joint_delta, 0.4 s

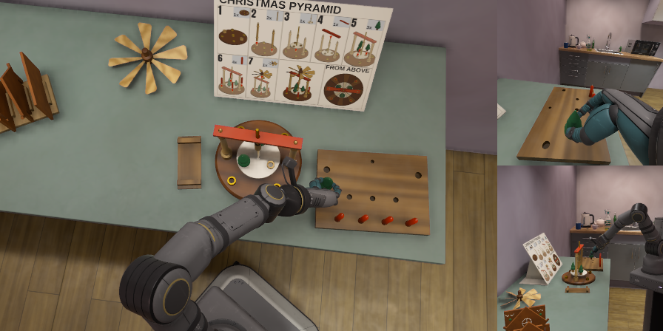R joints 8 33 -65 126 125 -18 -15, 121 -449 134, 18 -60 -78, -96 -29 1, 11, tips 13 22 105, 13 54 105, 6 38 53. Torso joints 593. Base. Camera 92 -139 1192, 18 -20 -96, -76 -65 -1

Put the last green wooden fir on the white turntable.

R227502342597384585573489t501517495i503484494m500500501 B500500500
